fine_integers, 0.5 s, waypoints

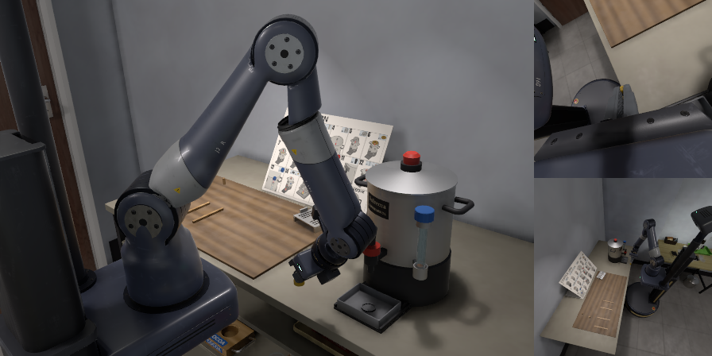R 313 -119 876, 12 67 -73, 99 -17 0, 5. Base. Camera -324 -719 1460, 63 68 -38, 72 -70 -6
31293,-11884,87626,-19537,-16473,-7682,545,0,0,0

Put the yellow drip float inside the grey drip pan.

34121,-19999,86986,-22840,-12986,-8999,513,-1,10,-1
